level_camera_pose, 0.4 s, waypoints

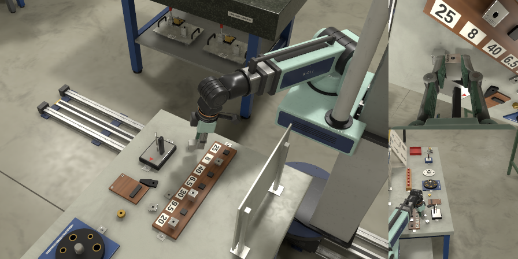R 14 989 840, -16 99 4, 8 6 -100, 24. Base. Camera 1057, 0 74 67, 100 1 0
R503747460484599504508506400024 B500500500

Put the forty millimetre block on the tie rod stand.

R493732459453584526563553443000
